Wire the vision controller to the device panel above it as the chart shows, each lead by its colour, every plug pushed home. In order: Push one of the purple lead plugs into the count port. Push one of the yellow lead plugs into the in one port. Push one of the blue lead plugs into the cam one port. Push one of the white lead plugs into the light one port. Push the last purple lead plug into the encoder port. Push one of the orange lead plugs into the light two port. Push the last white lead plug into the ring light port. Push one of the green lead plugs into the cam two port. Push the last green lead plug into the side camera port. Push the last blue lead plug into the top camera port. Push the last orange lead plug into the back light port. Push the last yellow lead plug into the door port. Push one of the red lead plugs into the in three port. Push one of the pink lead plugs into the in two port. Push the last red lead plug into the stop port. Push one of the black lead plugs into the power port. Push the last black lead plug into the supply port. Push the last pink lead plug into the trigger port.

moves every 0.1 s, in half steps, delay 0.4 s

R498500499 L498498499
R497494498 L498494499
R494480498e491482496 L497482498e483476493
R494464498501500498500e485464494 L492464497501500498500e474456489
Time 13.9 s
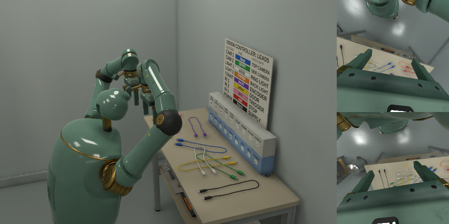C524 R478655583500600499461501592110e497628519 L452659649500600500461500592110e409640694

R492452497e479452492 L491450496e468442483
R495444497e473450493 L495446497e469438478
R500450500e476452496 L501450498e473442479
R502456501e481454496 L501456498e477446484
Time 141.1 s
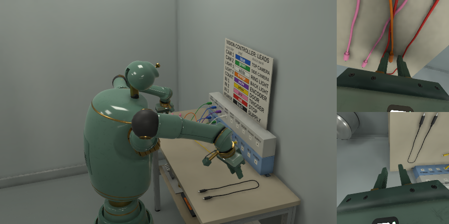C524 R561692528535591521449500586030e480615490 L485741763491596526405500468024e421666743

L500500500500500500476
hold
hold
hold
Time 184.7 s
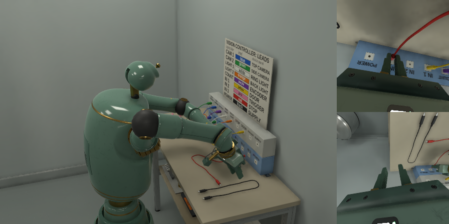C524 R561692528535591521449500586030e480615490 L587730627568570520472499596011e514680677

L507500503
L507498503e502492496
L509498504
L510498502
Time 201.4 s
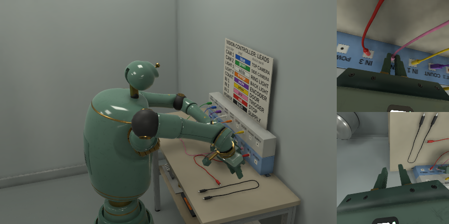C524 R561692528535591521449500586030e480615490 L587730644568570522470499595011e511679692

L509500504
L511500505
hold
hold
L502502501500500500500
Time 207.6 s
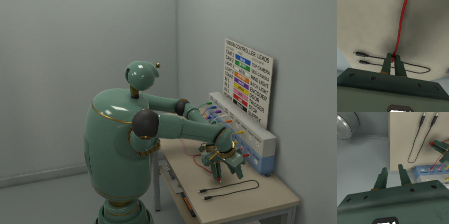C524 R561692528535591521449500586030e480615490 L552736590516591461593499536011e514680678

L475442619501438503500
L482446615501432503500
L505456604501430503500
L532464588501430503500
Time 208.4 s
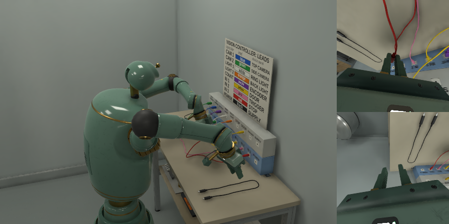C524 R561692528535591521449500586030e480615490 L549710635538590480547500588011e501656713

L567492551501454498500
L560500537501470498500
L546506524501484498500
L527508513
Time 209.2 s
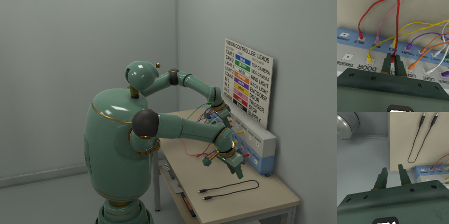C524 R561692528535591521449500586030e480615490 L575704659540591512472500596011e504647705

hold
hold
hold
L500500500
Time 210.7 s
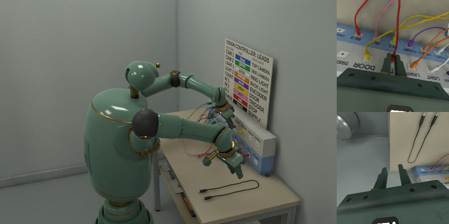C524 R561692528535591521449500586030e480615490 L580706661540591513472499596011e506649704

L516498503
L518500504
L518498504500500496500
L500500500500500500500
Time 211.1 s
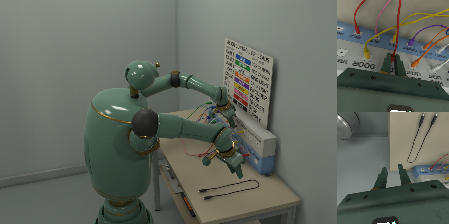C524 R561692528535591521449500586030e480615490 L581706661539591513472499596011e506650703

L502500501501500498500
hold
L503498499
hold
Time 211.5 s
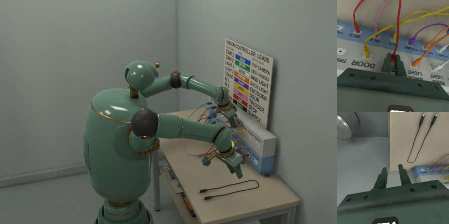C524 R561692528535591521449500586030e480615490 L583706662538591513472499596011e507650702

hold
L500500500500500500500
hold
hold
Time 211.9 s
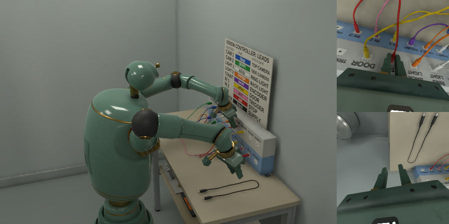C524 R561692528535591521449500586030e480615490 L583706662539591513472498596011e507650702

hold
R499500502500498500500 L500500500500500500514
R496504505500490500500
R490508511500478500500 L498498499
R484516519500460500500 L495488497499500497500
R480524528498444499500 L487476499
R478528532498434499500 L471466506499502497500
R475530535500430500500 L451462519
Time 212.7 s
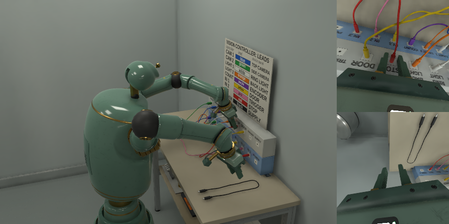C524 R561692529535591522446500584030e480616489 L583706662538591513472498596025e507650702

R474530536500428500500 L431470545500504500504
R475528535500430500500 L415480568500508500500
R475528535500430500500 L406490584499508502500
R474530536498430499500 L402496591499508502500
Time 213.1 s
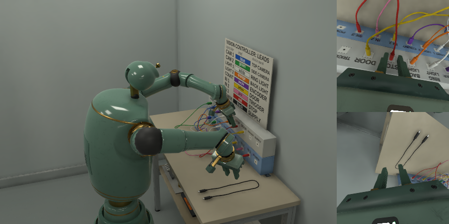C524 R557697534523591534418500557030e483628482 L580701662540591513472499596025e505647705

R474530536498432499500 L402498591499508502500
R474530532499434502503 L404498592501508503500
R475530530499434502500e565672526 L402496591501508503500
R477532531500432500500 L401496593499510502500
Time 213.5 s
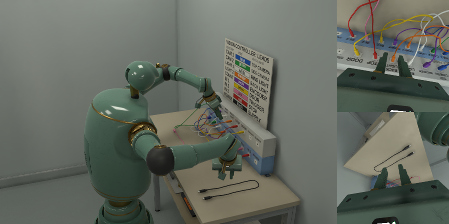C524 R552703541505591541401500512030e492642478 L565697673542590511476500597029e490644722

R476530537498428499496 L399498594499510502500
R474530536498428499500 L398498596501508503500
R475530535498430499500 L401496595502508501500
R475530535500430500500e551520546 L401498593500508500504
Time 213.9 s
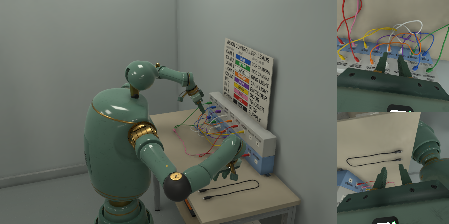C524 R547710549483591539408499461033e505671480 L544696692542590508482500598029e464649739

R476530537500430500500e552502544 L403498589499508502500
R475528535498430499500e550496543 L411498582501508503497
R475530535498432499500e549496547 L433498564501506503500
R478532534500434500500e544496547 L456498541
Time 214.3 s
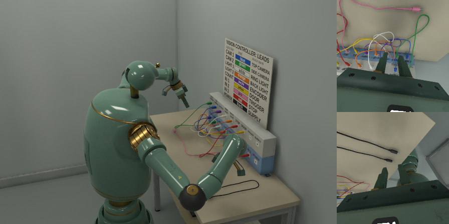C524 R541717558464591522447500415029e517686491 L520695715543590504490500599029e432658744

R483538527500444500500e533500542 L477500520
R486546520500460500500e521508532
R490542511500478500500e509510518 L497500501500500500500
R496532503501492498500e500512504
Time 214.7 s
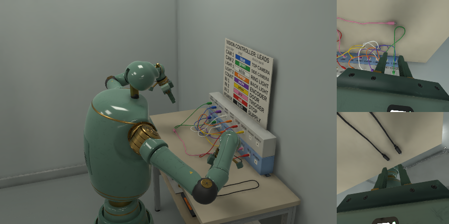C524 R536724565458591500499500400029e529687501 L502694732543590501496501600030e410666739

R500516500503498499500e496508498
R500506500
hold
hold
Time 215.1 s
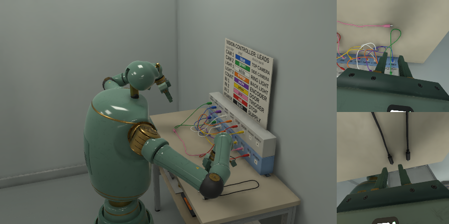C524 R533732570459590487530499405029e534688508 L499695734542591501496501600030e407667738

R498498499
hold
hold
R496510500500500500503
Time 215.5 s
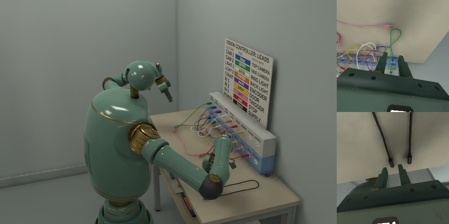C524 R533736570460591487532500405029e534689508 L499694735542591501496501600030e407668738

R491522500498498499500
R493526501498498499495
R496524500500498500500
R497514501
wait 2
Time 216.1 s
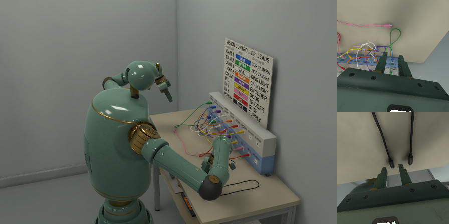C524 R532738570460591486532500405032e533690508 L499695735542591501496501600030e407668738

hold
hold
hold
R501502498
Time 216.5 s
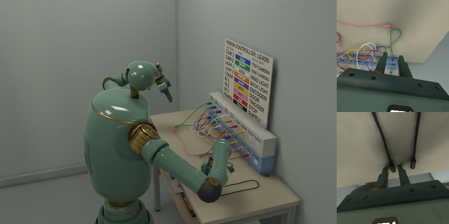C524 R531741570460591486533500406027e532692509 L499694735542591501496501600030e407668738

R501504498
R500506500
R500508500
R500500500
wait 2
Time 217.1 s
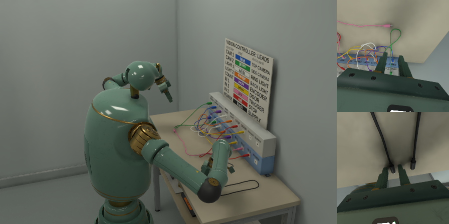C524 R532742570460591486533500406027e532693509 L499695735542591501496501600030e407668738

hold
hold
hold
R502498501
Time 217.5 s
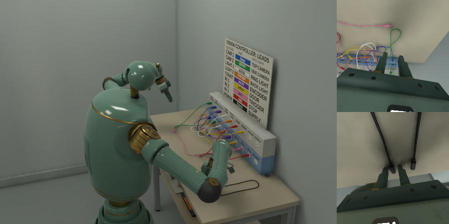C524 R532742570460591486533500406027e532693509 L499695735542591501496501600030e407668738

R506498501500500500472
R506498501
hold
hold
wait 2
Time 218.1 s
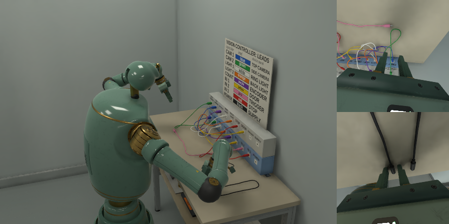C524 R532742570460591486533500406025e532693509 L499695735542591501496501600030e407668738

R502488501
R504470502500502500500
R509448504500510500500
R513430506500520500500
R514418509501538503500
R515416509501556503500
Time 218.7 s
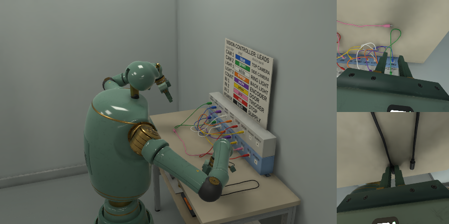C524 R533741571460591486533500406011e533692509 L499695735542591501496501600030e407668738

R515416511501564503500
R516414512502568501500
R516416512500570500500
R516420512499568502500
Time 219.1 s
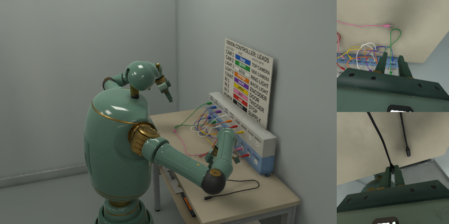C524 R536724572458591495511500401011e535682507 L499695735542591501496501600030e407668738

R521434516501568503500
R527452522502570501500
R535474525502570501500
R540490528502570501500
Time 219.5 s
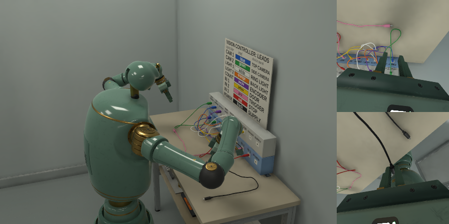C524 R540706575462591517460500409011e533672501 L499695735542591501496501600030e407668738

R542496528502570501500
R541498530500570500500
R541500530501568498500
R541500530501568498500
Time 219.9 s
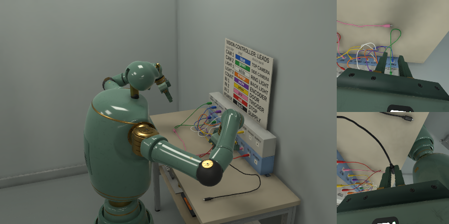C524 R547697580475591534419499442011e531667498 L499695735542591501496501600030e407668738

R541500530500570500500
R543500531500570500500
R543500531500570500500
R541500530500570500500
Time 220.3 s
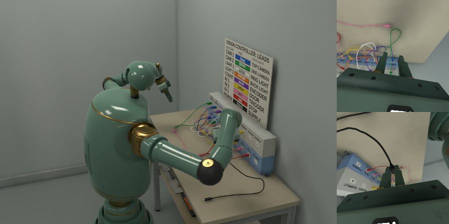C524 R555697586493591542401499485011e531666498 L499695735542591501496501600030e407668738

R541500530501570498500
R541500530501568498500
R541508530500566500500
R539520529500562500500
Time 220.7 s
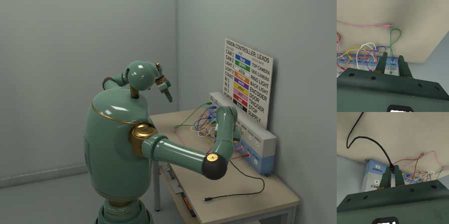C524 R566697593517591538410499544011e535664504 L499695735542591501496501600030e407668738

R539552529500552500500
R538584527498540499500
R536608526498528499500
R537614524500518500500
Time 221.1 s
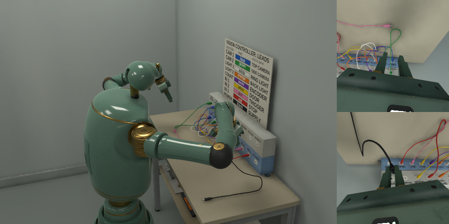C524 R575698600534591525443499582011e542660514 L499695735542591501496501600030e407668738

R540598519501510498500
R540574514501504498500
R531548510
R519528507
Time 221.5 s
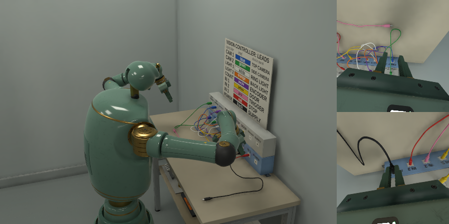C524 R583717606540591513468500595011e547665526 L499695735542591501496501600030e407668738

R508514502
hold
hold
hold
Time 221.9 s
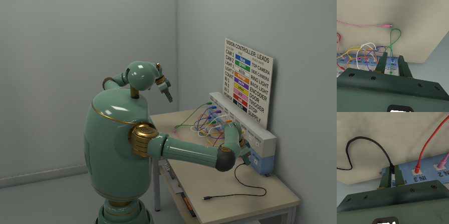C524 R591731609540591513472499596011e548675532 L499695735542591501496501600030e407668738

hold
hold
R500498500
hold
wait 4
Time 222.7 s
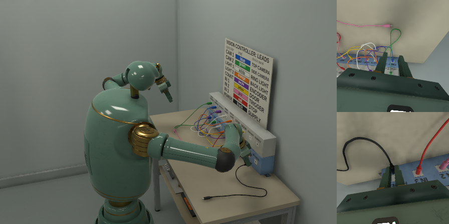C524 R592733609540591513471499596011e548676533 L499695735542591501496501600030e407668738

hold
R498498499
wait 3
R500496500498500499500
R500492500496500500500
R500492500496500500500
R504496502
R507498503
R510498502
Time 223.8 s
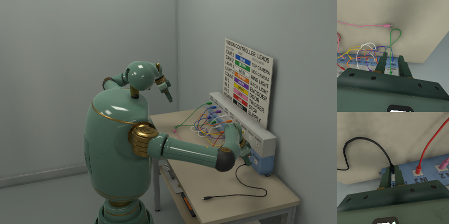C524 R592732609541591512471500596011e548676533 L499695735542591501496501600030e407668738

R510498502
R510498502
R510498502
R510498502
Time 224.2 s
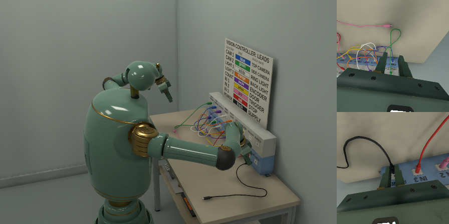C524 R593731610541591510471502596011e549675535 L499695735542591501496501600030e407668738

R510498502
R510500502
R510500502
R512498503
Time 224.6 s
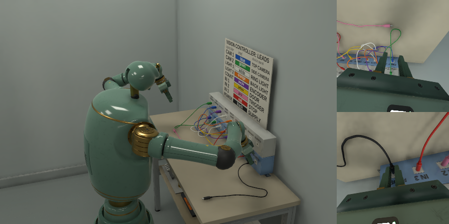C524 R595731610541591510471502596011e549675536 L499695735542591501496501600030e407668738

R514498504
R515498505
R517498506
R515498505
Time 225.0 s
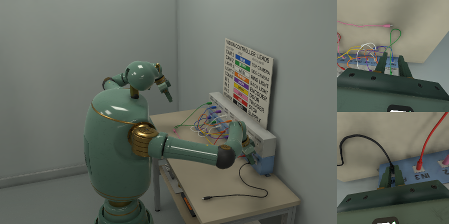C524 R597731611540591510471502596011e549675538 L499694734542591501496501600030e407668738

R500500500501500498500
R500498500
hold
hold
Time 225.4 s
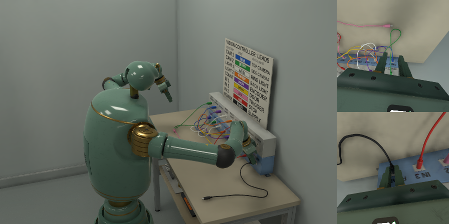C524 R598731611539591510471502596011e549675539 L498694734542591501496501600030e407668738

hold
hold
R500500500500500500500
hold
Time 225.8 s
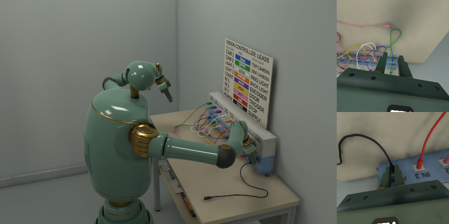C524 R598731611540591510471502596011e549675539 L499695735542591501496501600030e407668738

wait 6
R500500500500500500515
hold
hold
R498498499
hold
R495488497501500498500
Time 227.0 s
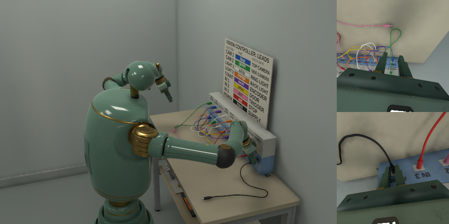C524 R598731611540591510471502596026e549675539 L499695735542591501496501600030e407668738

R488478497
R477468492500492500500
R466462482500482500500
R460472472500464500500
